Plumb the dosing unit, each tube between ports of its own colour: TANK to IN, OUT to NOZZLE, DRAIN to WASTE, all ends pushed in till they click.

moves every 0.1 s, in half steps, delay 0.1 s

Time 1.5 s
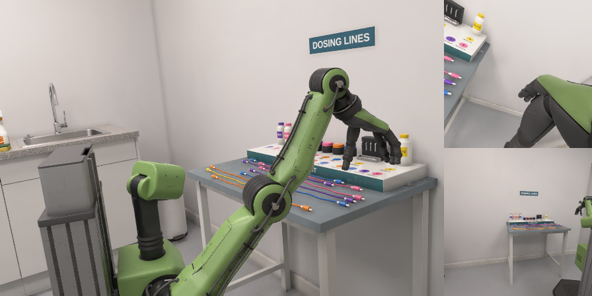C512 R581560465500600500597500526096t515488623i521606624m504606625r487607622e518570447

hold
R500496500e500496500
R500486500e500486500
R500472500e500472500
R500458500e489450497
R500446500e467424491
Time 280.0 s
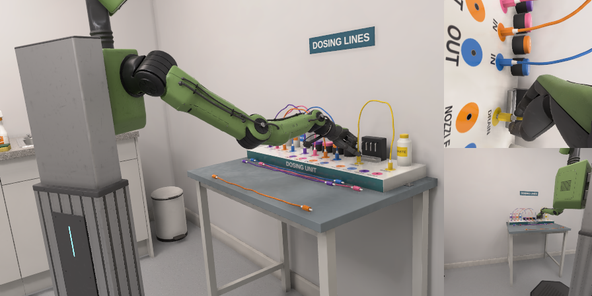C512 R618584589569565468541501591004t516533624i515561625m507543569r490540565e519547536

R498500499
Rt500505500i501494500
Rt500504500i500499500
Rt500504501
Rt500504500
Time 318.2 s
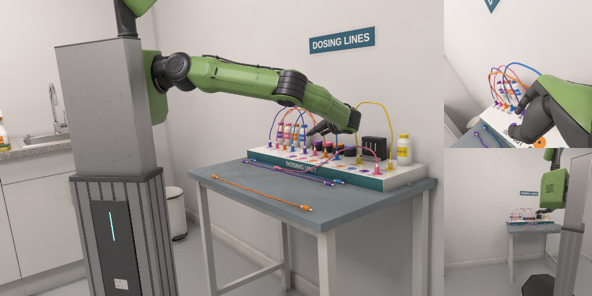C512 R575563609428546553552485584011t515528624i516565625m506543574r490540566e547515526

B472498567
B476498557
B482499544
R501502501 B487499529
R503500500 B494500513
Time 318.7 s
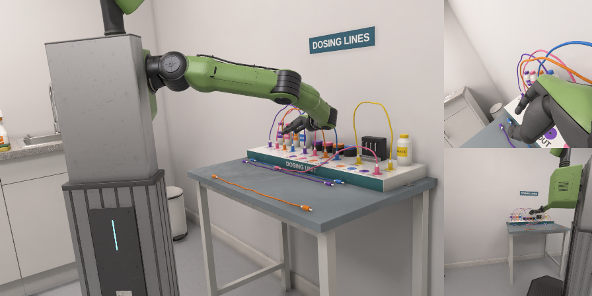C512 R556563627419546537533485593011t515528624i516565625m506543574r490540566e546515538

R504500499
hold
hold
hold
R499500499
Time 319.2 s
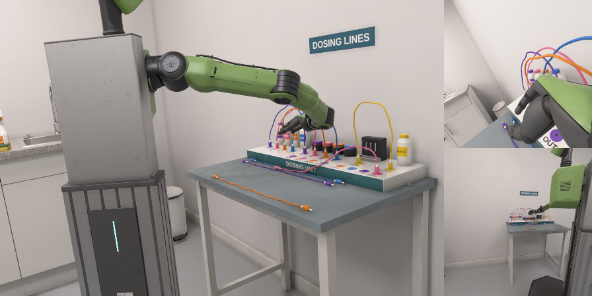C512 R555563627419546536532485593011t515528624i516565625m506543574r490540566e546515539

hold
hold
hold
R500514517496510498500
R499530537490524498500
R499544554483538500500
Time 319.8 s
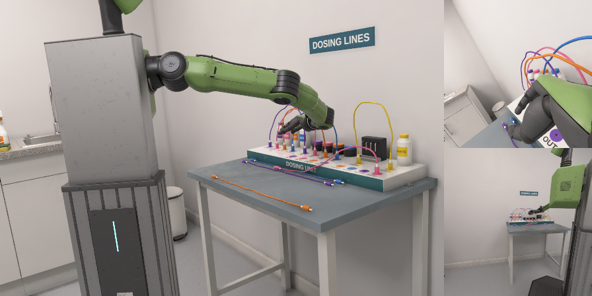C512 R555565630420547539536486592011t515528624i516565625m506543574r490540566e546516538

R499552562477550499500
R497550558476554498500
R495544547477556497500
R489538532479556495500
R483532519483556494500
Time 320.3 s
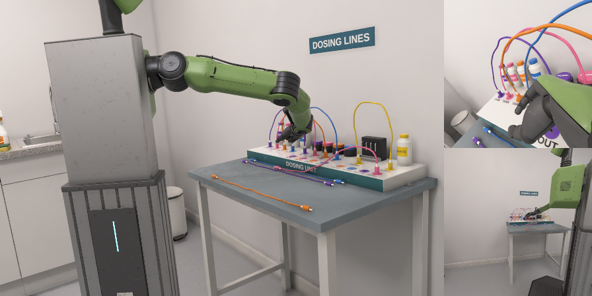C512 R555577644443556559572501569011t515528624i516565625m506543574r490540566e545516537

R477526508489556491500
R472518497492556491500
R469512485492554491500
R469508479490554493500
R471506475487556495500
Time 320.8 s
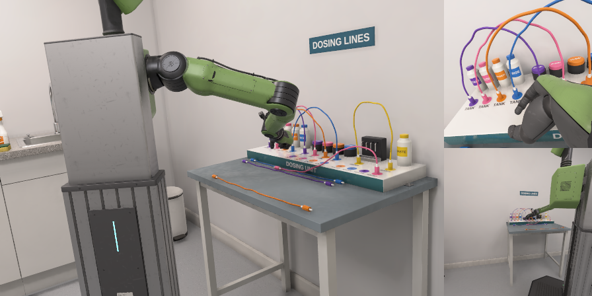C512 R549583644479565573596500527011t515528624i516565625m506543574r490540566e540530533

R474506473483556500500
R478508471477556505500
R484512471473554509500
R488514473471552513500
R491516476470550518500
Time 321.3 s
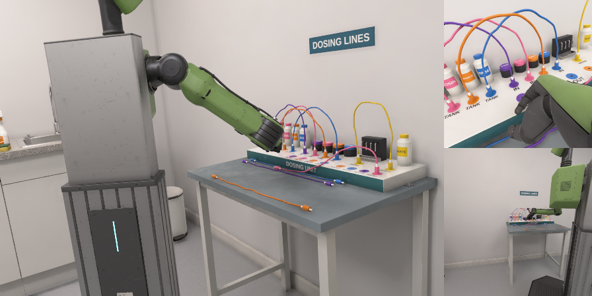C512 R545585637510578562598504479011t515528624i516565625m506543574r490540566e525554541

R495518480468546519500
R499522487471538519500
R510534499477526516500
R520542509486514511500
R518530507491506505500
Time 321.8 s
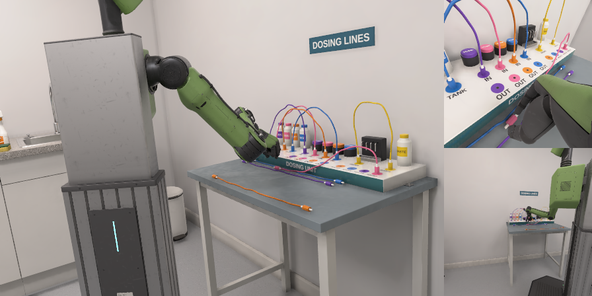C512 R544592633513591538585510448011t515528624i516565625m506543574r490540566e516562557

hold
hold
hold
hold
hold
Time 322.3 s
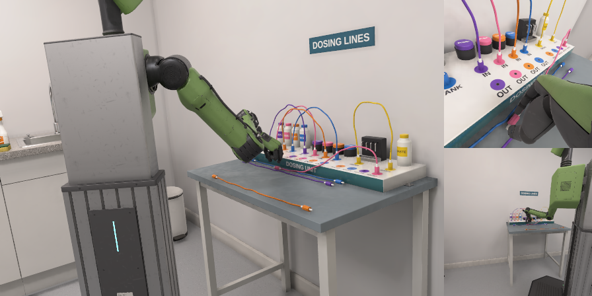C512 R546595634512592536584510446011t515528624i516565625m506543574r490540566e515562558

R501502501
hold
hold
hold
R510516507501500501500
R520530512
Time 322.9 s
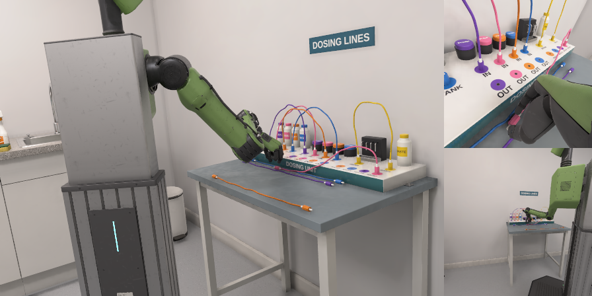C512 R547596635512592536584510446011t515528624i516565625m506543574r490540566e515562558

R518534510
R507526504501500501500
R489514494501500501500
R473508484
R467508479500500503500i499500500
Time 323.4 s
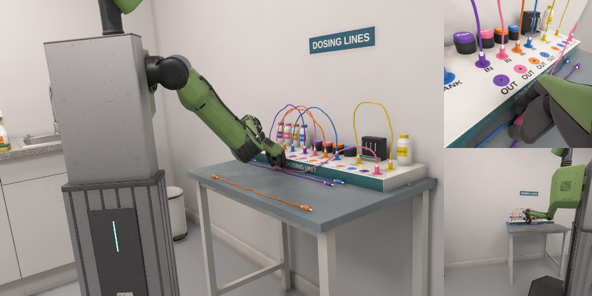C512 R547601635511592538584512447011t515528624i516565625m506543574r490540566e514563557

R467506479
R475500485i498501500
R485492493
R489474497499500499500
R492460497
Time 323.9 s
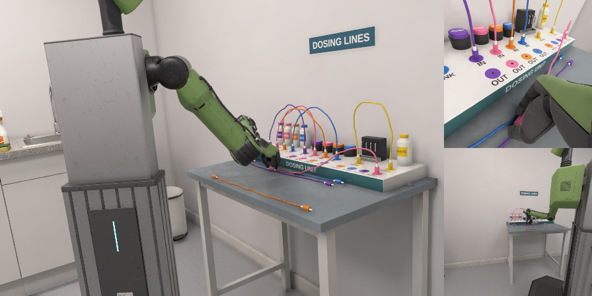C512 R542599631510592537584512447011t515528624i515565625m506543574r490540566e514564554

R494468497499500499500
hold
R500498500500500500500i500500501
Ri500500501
Ri500499500
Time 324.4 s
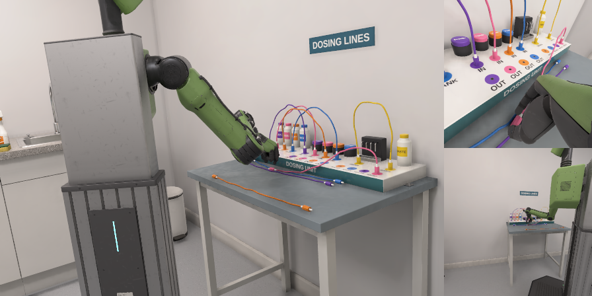C512 R541595631511592537584511446012t515528624i515566626m506543574r490540566e514563555

R499496501501498499500i500499499
R501490507509492495500i500500499
R504484513516482490500
R504476518524470485500
R501470521530462482500
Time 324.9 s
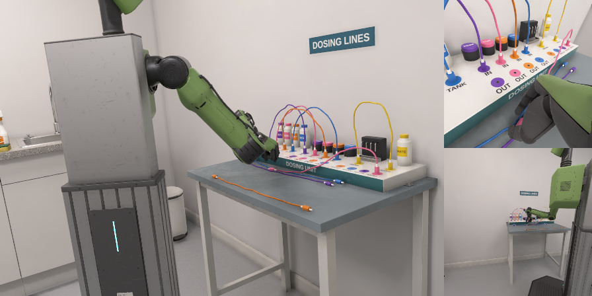C512 R542592634512587547590510458011t515528624i515565625m506543574r490540566e518561549

R502468520532460481500
R505472517530456482500
R510478516529454487500
R514484517526452489500
R518490519521450496500
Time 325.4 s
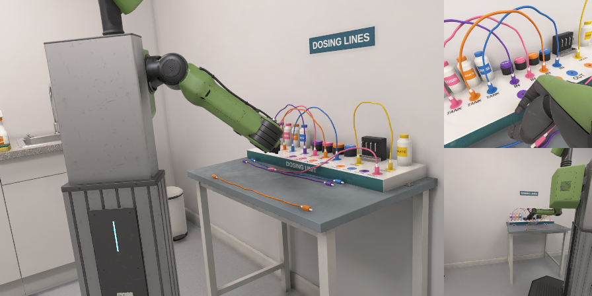C512 R544584639499571571600503498011t515528624i515565625m506543574r490540566e532545534

R516494523518448502500
R511492526514446509500
R505488526511446512500
R497484523510446513500
R490480515510446513500
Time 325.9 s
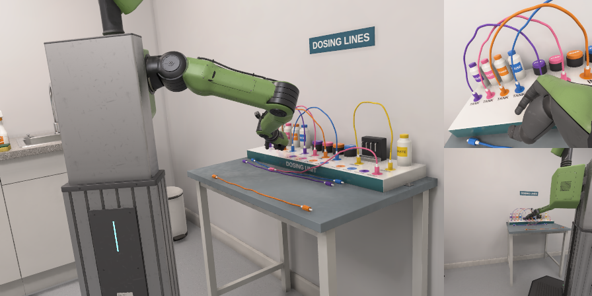C512 R545582645462560570590507543011t515528624i515565625m506543574r490540566e544521535

R486478505510446513500
R489482488507446510500
R500502459503448506500
R514522434493454501500
R532542417482466495500
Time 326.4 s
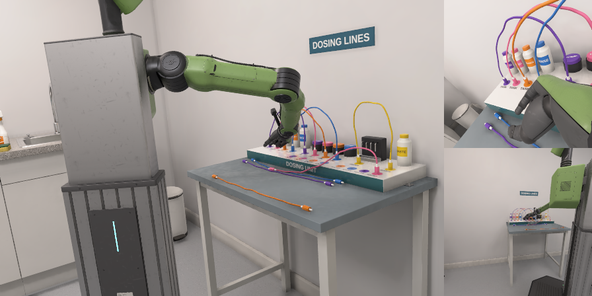C512 R543581638431555546561511578011t515528624i515565625m506543574r490540566e546513537

R539554416473482489500
R534560431475496485500
R521556455481506483500
R506546480489512483500
R494532497497512486500
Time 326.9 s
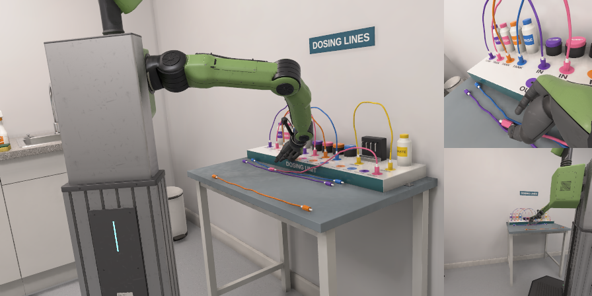C512 R550595623437570533561518577011t515528624i515565625m506543574r490540566e547508537

R493516504500508492500
hold
hold
hold
R494506506502504493500
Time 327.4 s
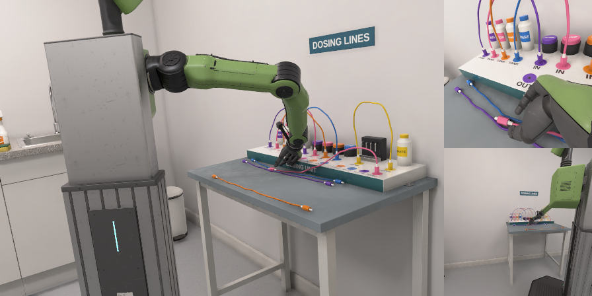C512 R550597623441573535564515575011t515528624i515565625m506543574r490540566e547510536

R487512512502512487500
R481514515505516485500
R480514514503516483500
R480510511502516484500
R481508509500516486500
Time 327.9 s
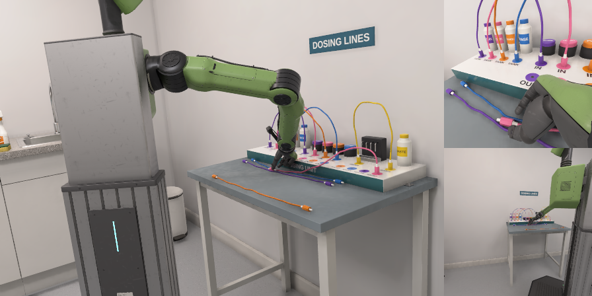C512 R546600626456578544574505567011t515528624i515565625m506543574r490540566e545517532

R486510508504512490500
R490514504507506493500
R494510503
hold
hold
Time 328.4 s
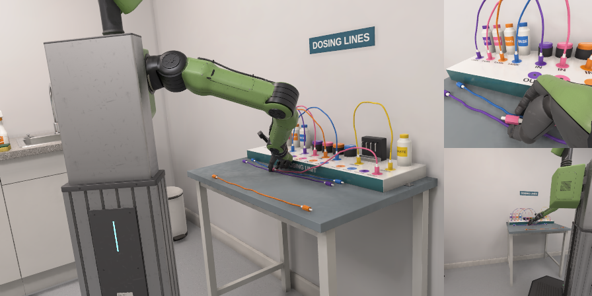C512 R544602628463579548578498563011t516528624i515565625m506543574r490540566e542525528

hold
Rt499503500i500497500
Ri500496500
Rt499504500
Rt499504500i500496500
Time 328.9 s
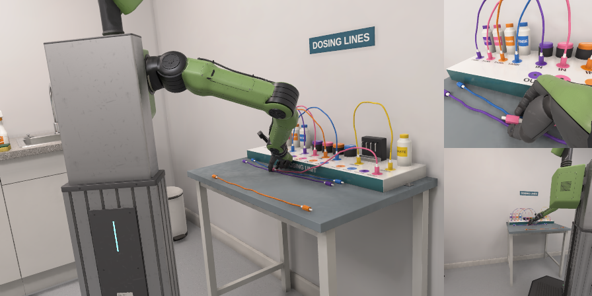C512 R544602628463579548578499563008t516530624i515562625m506543574r490540566e542525528

Rt499504500i501496500
Rt499504500i501495500
Rt499505500i501495500
Ri500499500
Rt499504499i500496499
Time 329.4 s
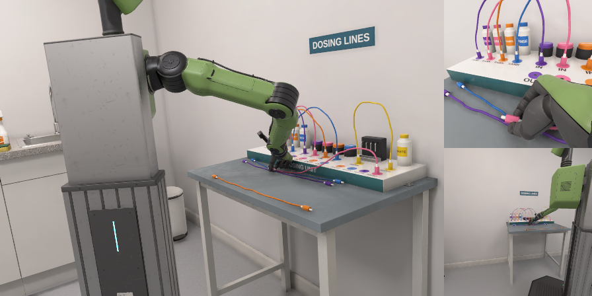C512 R544602628462579548578499563004t517532625i516559626m506543574r490540566e542525528

Rt499512496i501488496m500500498r500500498
Rt500518494i503482494m500500497r500500497
Rt500519493i503481493m500500497
Rm500500497r500500497
Rm500500497r500500497
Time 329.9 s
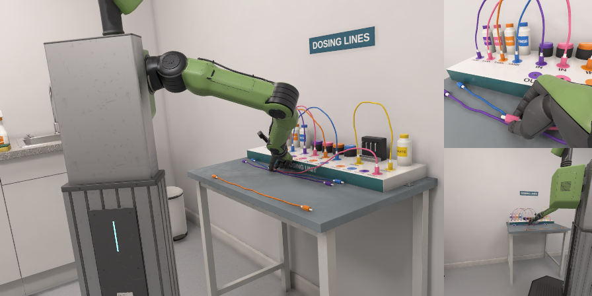C512 R544602628463579548578499563001t517534624i516557626m506543571r490540563e542525528

Rm500500497
Rm500500497r500500497
hold
R501500499499498501500m500500497r500501497
R506486497496494507500
R508472500491486511500t500516495i503484494m500500497r500501498
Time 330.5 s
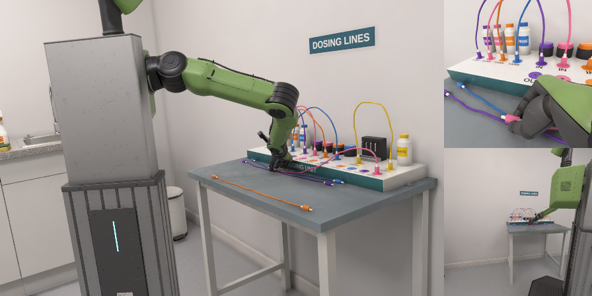C512 R545601628460579547577500564001t516534624i516557626m506544566r490541558e543522529

R500464503490470512500t500510497i502489496m500500497r500501498
R489466500493458513500t500508498i502491497m500501498
R485472493503450509500r500501499
R485474484514446503500i501491497
R489474477521444499500
